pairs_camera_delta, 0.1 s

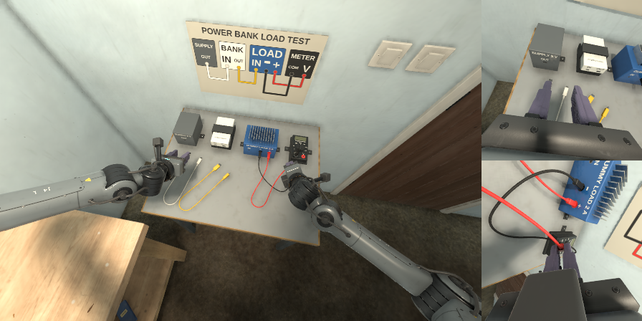R 190 23 779, 5 -36 93, -41 -86 -31, 10. L -220 -20 756, 14 -36 92, 98 17 -9, 36. Base. Head 0 62. Camera 808, 0 -47 -88

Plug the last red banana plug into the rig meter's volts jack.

R: position x=+15 y=-7 z=-5 rotation rx=-1.3 ry=-4.2 rz=+14.9 grip=-10 | L: position x=+0 y=+0 z=+0 | base forward=+0 left=+0 turn_left=+0.0
